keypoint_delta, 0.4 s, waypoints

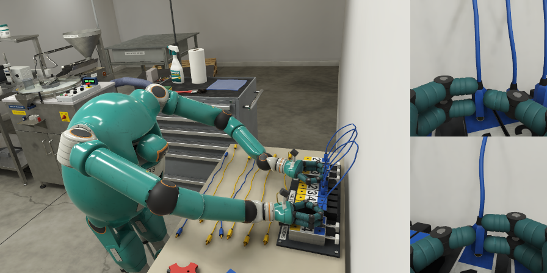R 300 663 784, 99 1 -13, -13 -12 -98, 5, tips 0 -11 129, 12 11 132, -12 11 131. L 373 660 978, 82 1 -57, -56 9 -82, 5, tips 0 13 130, 12 -9 132, -12 -10 131. Base. Camera 737, -4 43 90, 100 10 0

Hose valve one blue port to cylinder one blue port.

R498514500499499495501501505t500521483i500481487m500480487 L500513500503502504497502496t500477483i500520486m500520487 B500500500
